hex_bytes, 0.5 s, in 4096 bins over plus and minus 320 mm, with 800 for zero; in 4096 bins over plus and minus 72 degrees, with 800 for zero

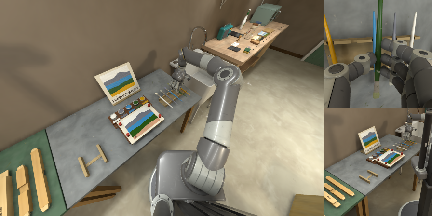R 129 664 680, -10 97 -21, -77 -20 -60, 5, tips 0 -15 175, 30 13 178, 0 14 177, -30 14 177. Base. Camera 778, 0 81 58, 100 0 0

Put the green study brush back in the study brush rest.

7596E18D98A078E7B0FFF800800800800800800800800800800800800800800800
